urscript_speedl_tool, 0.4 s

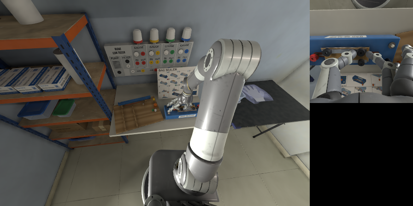R 226 730 514, 0 100 0, -100 0 -4, 27, tips 0 -27 176, 30 115 164, 0 23 177, -30 114 166. Base. Camera 1683, 0 79 61, 100 0 0

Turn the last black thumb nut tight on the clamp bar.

speedl(in_tool([-0.001, 0.000, 0.004, 0.00, 0.01, -2.07]), a=5)
rq_move(221)
set_thumb([0.000, 0.009, 0.000])
set_index([0.000, 0.025, -0.020])
set_middle([0.000, -0.008, 0.000])
set_ring([0.000, 0.023, -0.021])
set_base([0.000, 0.000, 0.000])
